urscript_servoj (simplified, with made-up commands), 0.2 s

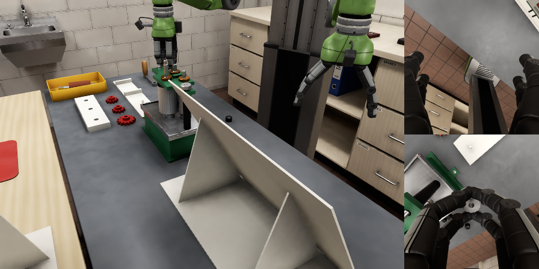R joints 0 -33 88 56 124 143 -88, 446 -196 1029, 0 0 -100, -85 -53 0, 0, tips 20 -3 146, 18 3 147, -18 4 146, -18 -3 146. L joints 20 -19 79 56 110 160 -162, 455 337 1059, 0 0 -100, 32 -95 0, 126, tips 18 74 147, 18 -74 147, -18 -74 147, -18 74 147. Torso joints 830. Base. Camera 1094 508 1345, -65 -56 -52, -65 76 -1
right: servoj([-0.0030, -0.5795, 1.5366, 0.9707, 2.1608, 2.4980, -1.5402])
right: rq_move(255)
right: set_thumb([0.020, -0.003, 0.146])
right: set_index([0.018, 0.003, 0.147])
right: set_middle([-0.018, 0.004, 0.146])
right: set_ring([-0.018, -0.003, 0.146])
left: servoj([0.3561, -0.3286, 1.3875, 0.9808, 1.9162, 2.7855, -2.8273])
left: rq_move(0)
left: set_thumb([0.018, 0.074, 0.147])
left: set_index([0.018, -0.074, 0.147])
left: set_middle([-0.018, -0.074, 0.147])
left: set_ring([-0.018, 0.074, 0.147])
set_torso([0.830])
set_base([0.000, 0.000, 0.0000])

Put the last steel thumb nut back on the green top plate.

right: servoj([-0.0189, -0.5160, 1.5685, 0.9330, 2.0555, 2.6291, -1.9515])
right: set_thumb([0.018, 0.001, 0.144])
right: set_index([0.018, -0.004, 0.143])
right: set_middle([-0.018, -0.003, 0.143])
right: set_ring([-0.018, 0.004, 0.143])
left: servoj([0.3564, -0.3263, 1.3723, 0.9920, 1.9232, 2.7783, -2.8212])
set_torso([0.833])
